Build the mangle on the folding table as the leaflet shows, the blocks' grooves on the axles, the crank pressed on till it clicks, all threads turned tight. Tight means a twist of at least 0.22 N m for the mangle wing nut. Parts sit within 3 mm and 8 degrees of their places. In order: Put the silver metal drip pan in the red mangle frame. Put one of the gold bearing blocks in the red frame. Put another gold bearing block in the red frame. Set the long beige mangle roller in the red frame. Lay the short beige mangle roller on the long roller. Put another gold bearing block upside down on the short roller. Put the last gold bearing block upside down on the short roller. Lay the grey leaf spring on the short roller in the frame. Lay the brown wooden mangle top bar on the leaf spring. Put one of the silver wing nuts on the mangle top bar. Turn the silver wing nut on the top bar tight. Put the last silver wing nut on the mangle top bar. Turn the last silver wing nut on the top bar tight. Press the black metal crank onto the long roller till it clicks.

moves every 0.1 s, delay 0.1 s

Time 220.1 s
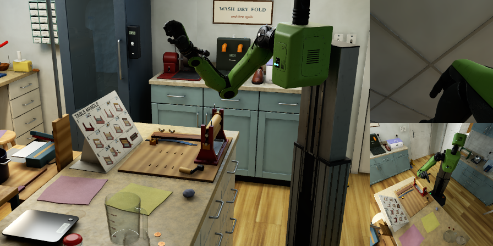C520 R481565689451488414483404523026t514518624i515575625m506543574r490540566e546642765

B500500510
hold
R500500500
hold
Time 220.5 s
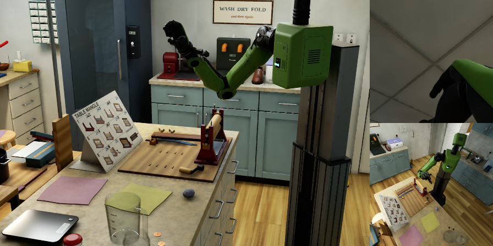C520 R481565687453488413483404523026t514518624i515575625m506543574r490540566e544641764

hold
hold
R490506502501503498500t500497500i500503500
R480513504503506495500
R470521507504509492500
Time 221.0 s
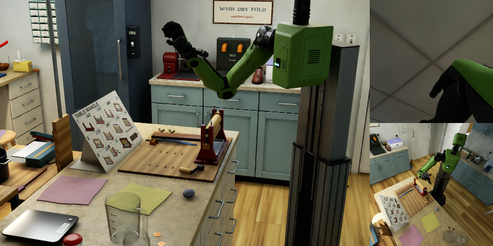C520 R477567688449491414480404522029t514516624i515577625m506543574r490540566e544641764

R464527510505510490500
R461531512506511489500
R461533513506512489500
R463535514507512489500
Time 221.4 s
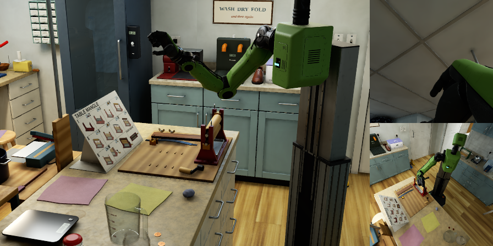C520 R460581693436506424469407518030t514516624i515578625m506543574r490540566e545641764

R465536516507512489500
R468537518507512488500
R470538519507512488500
R472539520508511488500
